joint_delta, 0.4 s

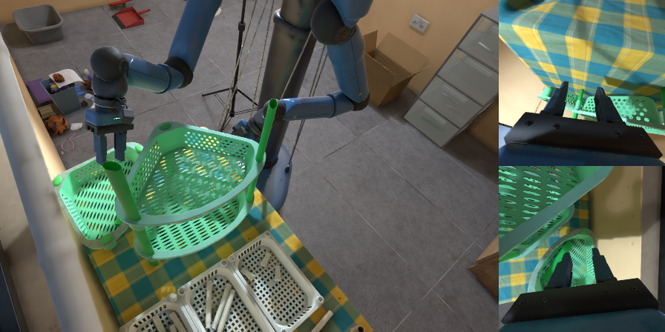R joints -20 40 93 9 -103 110, 660 29 288, 42 31 -85, 90 0 44, 38. L joints -27 -42 139 -2 -55 13, 310 106 83, 61 -28 -74, 28 95 -13, 50. Torso joints 576. Base. Camera 805 532 922, -49 -32 -81, -68 72 13

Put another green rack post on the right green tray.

R519447407508604754500 B500500500
